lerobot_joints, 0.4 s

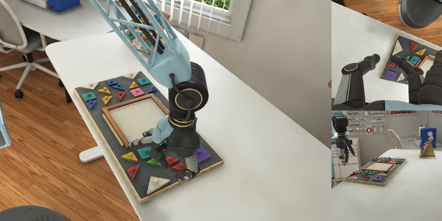R joints 48 31 13 113 -9 39 -138, 532 -351 191, -1 3 -100, -32 95 3, 29, tips 0 -31 176, 30 125 156, 0 21 178, -30 125 156. Torso joints 621. Base. Camera 229 -751 822, 42 63 -65, 87 -49 8
{"j1.pos": 48.0, "j2.pos": 30.6, "j3.pos": 13.4, "j4.pos": 113.4, "j5.pos": -9.3, "j6.pos": 38.6, "j7.pos": -137.9, "grip.pos": 19, "thumb_x.pos": 0.0, "thumb_y.pos": -30.8, "thumb_z.pos": 175.9, "index_x.pos": 30.3, "index_y.pos": 125.2, "index_z.pos": 156.5, "middle_x.pos": 0.0, "middle_y.pos": 21.5, "middle_z.pos": 178.1, "ring_x.pos": -30.3, "ring_y.pos": 125.2, "ring_z.pos": 156.5, "t1.pos": 621.5, "forward.pos": 0.0, "left.pos": 0.0, "turn_left.pos": 0.0}

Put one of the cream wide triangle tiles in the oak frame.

{"j1.pos": 46.8, "j2.pos": 31.9, "j3.pos": 14.4, "j4.pos": 116.0, "j5.pos": -10.7, "j6.pos": 35.2, "j7.pos": -138.9, "grip.pos": 14, "thumb_x.pos": 0.0, "thumb_y.pos": -23.0, "thumb_z.pos": 175.6, "index_x.pos": 30.3, "index_y.pos": 124.2, "index_z.pos": 156.5, "middle_x.pos": 0.0, "middle_y.pos": 20.0, "middle_z.pos": 178.1, "ring_x.pos": -30.3, "ring_y.pos": 124.2, "ring_z.pos": 156.5, "t1.pos": 621.5, "forward.pos": -0.1, "left.pos": 0.0, "turn_left.pos": 0.0}
